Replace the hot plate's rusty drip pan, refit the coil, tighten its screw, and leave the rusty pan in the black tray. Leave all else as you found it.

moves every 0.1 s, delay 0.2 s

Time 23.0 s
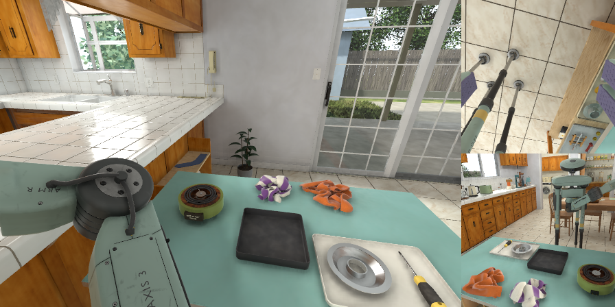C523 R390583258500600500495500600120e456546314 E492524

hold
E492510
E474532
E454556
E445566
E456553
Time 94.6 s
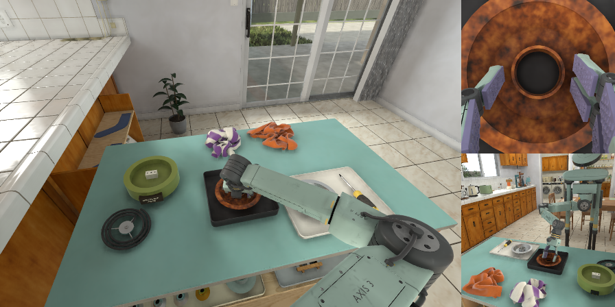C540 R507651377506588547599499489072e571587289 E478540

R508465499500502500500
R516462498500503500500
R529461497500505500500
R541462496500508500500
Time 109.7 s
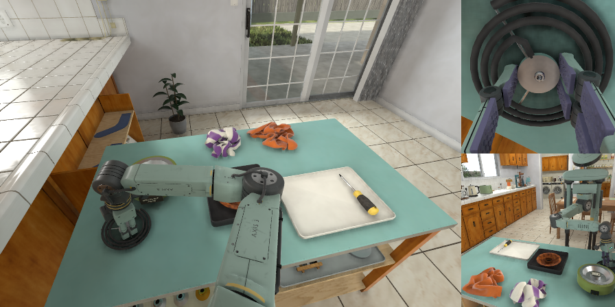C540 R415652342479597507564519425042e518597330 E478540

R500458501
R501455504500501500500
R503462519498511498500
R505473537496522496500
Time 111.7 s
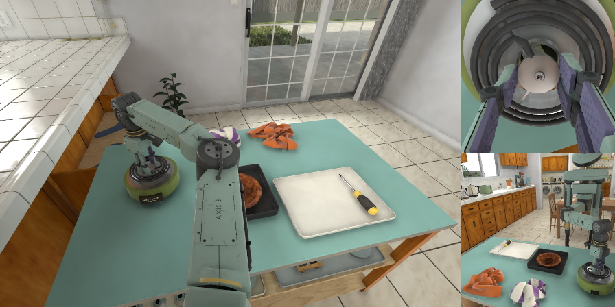C540 R424634393500600500469500405042e493579335 E478540

R500504500
R500504500
R500504500
R500504500
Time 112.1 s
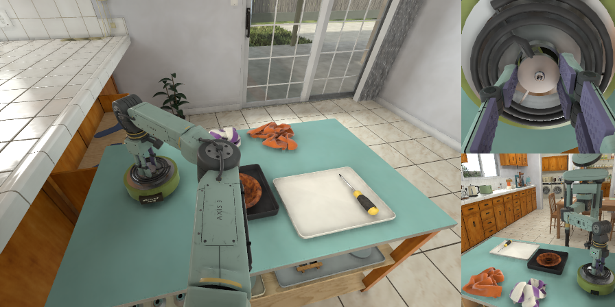C540 R424636393500600500468500405042e493580335 E478540

R500505500
R500505500
R500503500
R500499500
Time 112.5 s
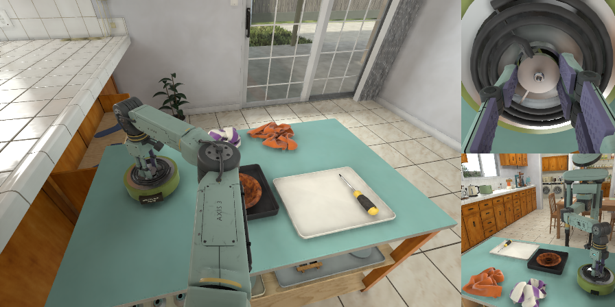C540 R424638393500600500468500405042e493581335 E478540

hold
hold
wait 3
R500500500500500500510
R500500500500500500504
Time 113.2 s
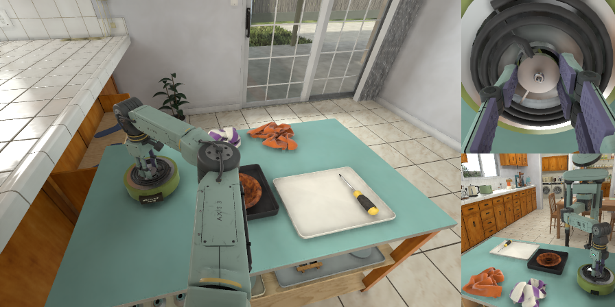C540 R424638393500600500468500405042e493581335 E478540

hold
hold
R500499500
R500494500
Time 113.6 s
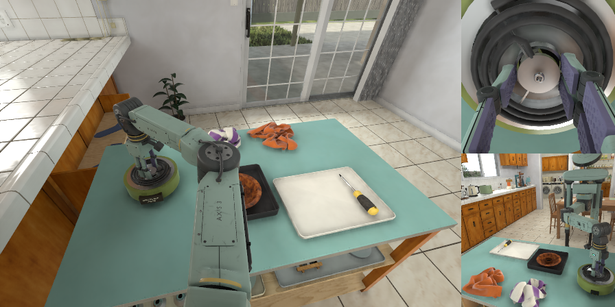C540 R424638393500600500468500405046e493581335 E478540

R500489500500500500475
R500491500
hold
R500500500
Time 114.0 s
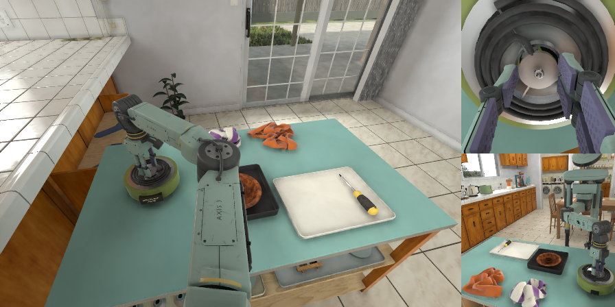C540 R424635393500600500468500405036e493580335 E478540

hold
hold
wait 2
R500502500
R500504500
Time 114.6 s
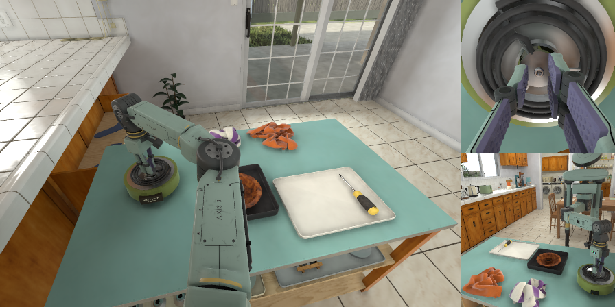C540 R424635393500600500468500405021e493580335 E478540

R500506500
R500506500
R500506500
R500509500
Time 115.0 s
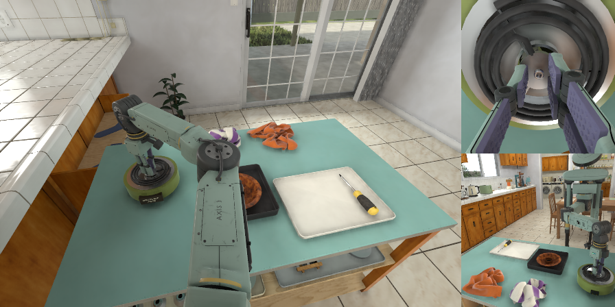C540 R423636394500600500468500405021e493580335 E478540

R500511500
R500514500
R500516500
R500518500
